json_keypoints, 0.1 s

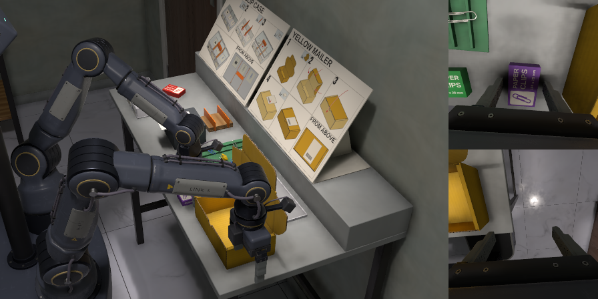R 440 -384 130, 0 0 -100, 0 -100 0, 99. L 449 11 16, 0 0 -100, 0 -100 0, 69. Base. Camera 35 -1172 1073, 33 74 -58, 92 -40 0
{"right": {"points": [439.4, -384.3, 250.2, 439.7, -324.8, 130.3, 439.8, -443.8, 130.2]}, "left": {"points": [448.5, 10.7, 136.1, 448.7, -33.7, 16.0, 448.7, 55.3, 16.1]}, "base": [0.0, 0.0, 0.000]}

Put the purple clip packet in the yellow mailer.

{"left": {"points": [448.2, 11.0, 135.5, 448.4, -16.9, 15.4, 448.5, 39.1, 15.5]}, "base": [0.1, 0.0, 0.000]}
